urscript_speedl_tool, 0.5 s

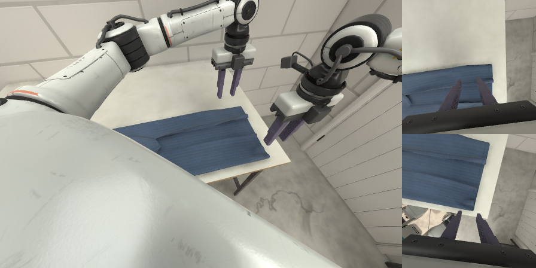R 231 344 229, 0 100 0, 96 0 28, 44. L 101 345 449, 0 100 0, 96 0 28, 45. Base. Head 31 54. Camera 471, 0 81 58, 100 0 0

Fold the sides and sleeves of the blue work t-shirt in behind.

speedl(in_tool([0.024, -0.010, 0.054, 0.00, 0.00, 0.05]), a=5) # right
rq_move(167) # right
speedl(in_tool([0.000, 0.072, 0.055, 0.00, 0.00, 0.05]), a=5) # left
rq_move(166) # left
set_base([0.000, 0.000, 0.000])
set_head([0.00, 0.00])
